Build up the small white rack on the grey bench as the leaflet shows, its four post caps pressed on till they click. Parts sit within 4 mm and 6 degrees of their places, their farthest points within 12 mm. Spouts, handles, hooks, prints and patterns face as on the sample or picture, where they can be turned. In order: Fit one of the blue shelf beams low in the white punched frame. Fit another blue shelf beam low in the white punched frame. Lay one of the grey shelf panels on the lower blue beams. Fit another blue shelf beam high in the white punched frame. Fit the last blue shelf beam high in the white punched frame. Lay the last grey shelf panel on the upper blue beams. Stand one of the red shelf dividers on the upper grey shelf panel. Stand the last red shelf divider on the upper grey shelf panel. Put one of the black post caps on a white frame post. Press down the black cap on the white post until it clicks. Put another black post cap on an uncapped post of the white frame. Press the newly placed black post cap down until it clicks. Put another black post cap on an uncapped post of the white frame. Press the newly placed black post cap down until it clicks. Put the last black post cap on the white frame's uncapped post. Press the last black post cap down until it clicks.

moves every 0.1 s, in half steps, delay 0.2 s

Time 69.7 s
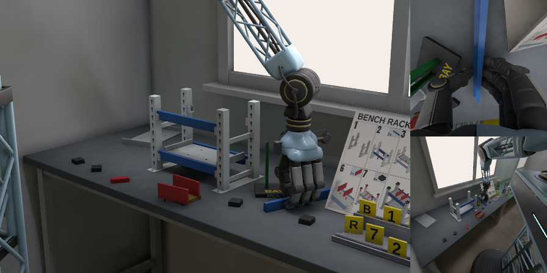C516 R558650621498600504548504412016t500478676i530517678m500517678r470517679e487493637

R500468500
R498472499
R502480501
hold
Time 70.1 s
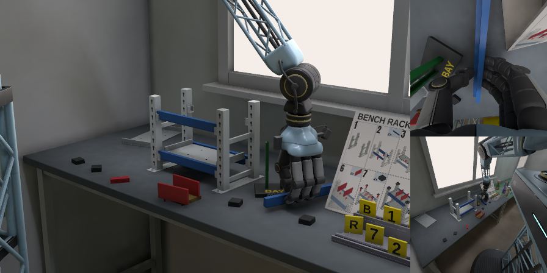C516 R558647621498600504548504412014t500480675i530517678m500517678r470516678e487489638

hold
hold
R500480500
R500458500
R500430500
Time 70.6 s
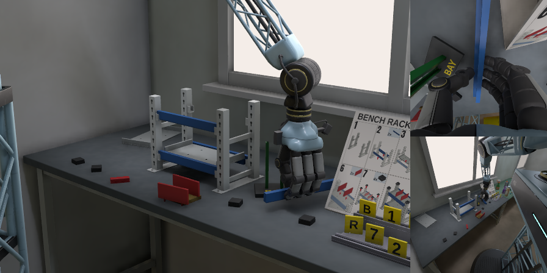C516 R558644621498600504548504412014t500480675i530517678m500517678r470516678e487486638

R496412502500498500500e493422520
R490396513500488500500e485404526
R479392524500474500500e481400528
R469398540498458499500e474398530
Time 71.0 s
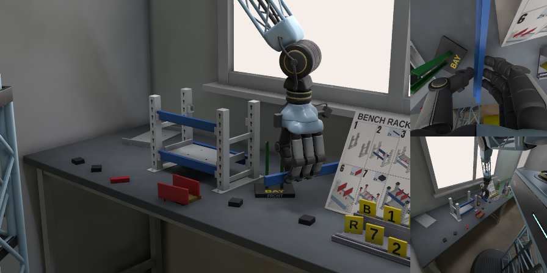C516 R558631621498600504548504412014t500480675i530517678m500517678r470516678e487474641

R459412549498448499500e470406530
R454418556498442499500
R454420556500442500500
R454428560500442500500
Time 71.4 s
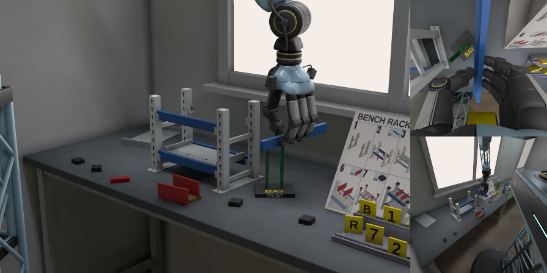C516 R551610629499600503571503429014t500480675i530517678m500517678r470516678e481451647

R454438560498442499500
R452454566498442499500
R452470566498444499500
R452486569500444500500
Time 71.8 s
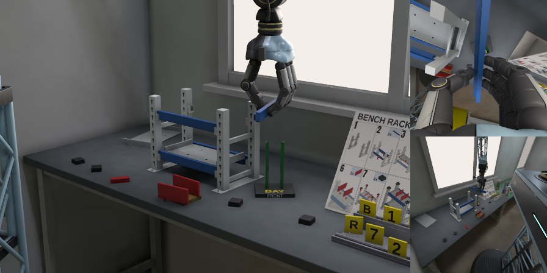C516 R541594641499600502594501466014t500480675i530517678m500517678r470516678e473433651

R452496569499444502500
R448504571497442500500
R448508571498444499500
R449512569500444500500
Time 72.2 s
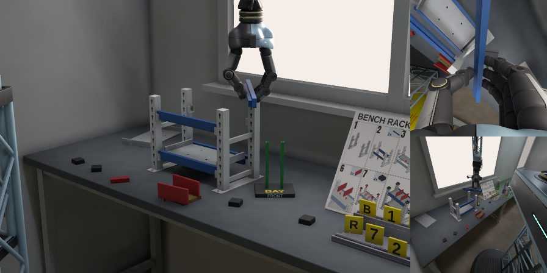C516 R531591656499600501600501508014t500480675i530517678m500517678r470516678e466426655

R452516569500444500500
R453520567500444500500
R454522566501446498500
R463528555501456498500
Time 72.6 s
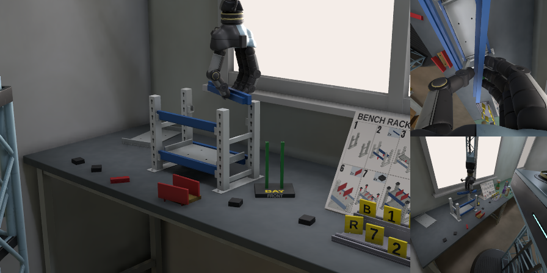C516 R520593671500600500587500549014t500480675i530517678m500517678r470516678e462425661

R474534540500468500500e496528525
R486538522500482500500
R497536508
R501520498502500501500
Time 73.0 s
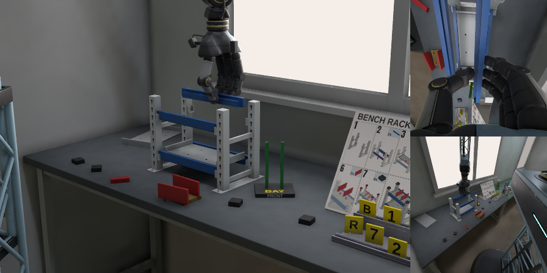C516 R512600683501600499566500575014t500480675i530517678m500517678r470516678e460428666

R500506497
hold
hold
hold
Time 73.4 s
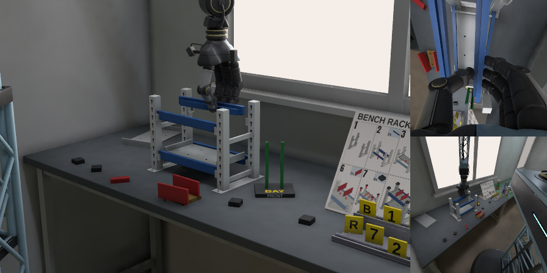C516 R512605684500600500564500577014t500480675i530517678m500517678r470516678e461433667

R500498500t500523490i500487495m500486494
hold
hold
R502498504500498500500
R507498508
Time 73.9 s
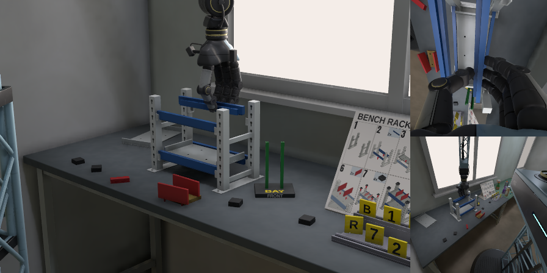C516 R511605684500600500564500577014t500480675i530517678m500517678r470516678e461432667

R509498512
R510498510
R511498509
R512498504
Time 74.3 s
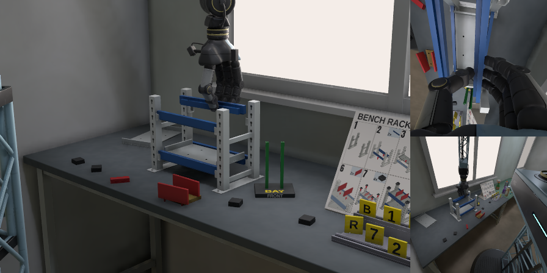C516 R513604686500600500563500577014t500480675i530517678m500517678r470516678e461433667

R509496505500502500500
R505496504500506500500
R503494502500508500500
R502494501500506500500
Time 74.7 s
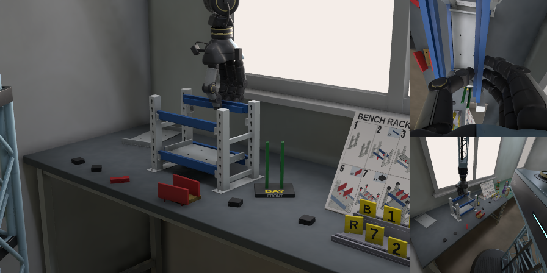C516 R515604687500600500564500577014t500480675i530517678m500517678r470516678e461434668

R502498504
R504502505
R505506506
R507508508
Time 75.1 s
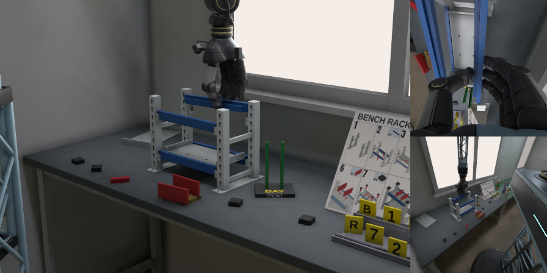C516 R515604687500600500567500574014t500479675i530516678m500516678r470516678e461434669

R508508509
R510506510
R507506508
R504506505
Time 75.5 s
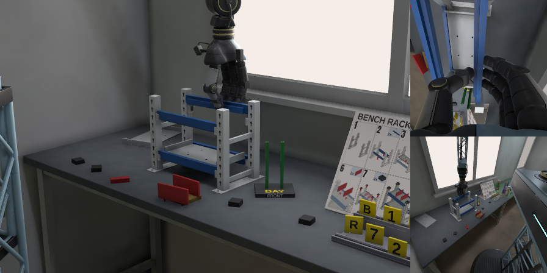C516 R516605689500600500567500574014t500479675i530516677m500516678r470516678e461436669

R502504501
hold
R500502500500502500500
hold
